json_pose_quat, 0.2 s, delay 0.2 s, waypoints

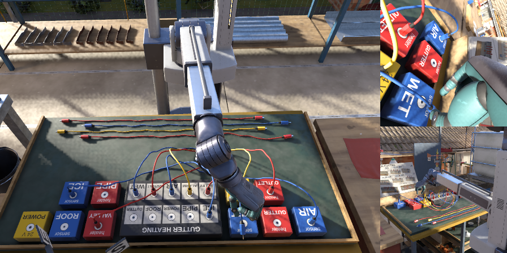R 851 106 108, 33 -10 -94, 29 96 0, 11, tips 15 27 122, 15 68 123, 6 36 87, -8 31 78, -18 32 70. Base. Camera 1138 -63 849, -64 4 -77, 6 100 0
{"arm": {"position": [0.851, 0.106, 0.108], "rotation": [0.174, 0.143, 0.974, -0.024], "gripper": 0.011, "thumb": [0.015, 0.027, 0.122], "index": [0.015, 0.068, 0.123], "middle": [0.006, 0.036, 0.087], "ring": [-0.008, 0.031, 0.078], "little": [-0.018, 0.032, 0.070]}, "base": [0.000, 0.000, 0.000]}

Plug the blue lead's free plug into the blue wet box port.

{"arm": {"position": [0.854, 0.106, 0.107], "rotation": [0.179, 0.144, 0.973, -0.013], "gripper": 0.009, "thumb": [0.016, 0.029, 0.122], "index": [0.015, 0.069, 0.123], "middle": [0.007, 0.036, 0.087], "little": [-0.018, 0.032, 0.071]}}
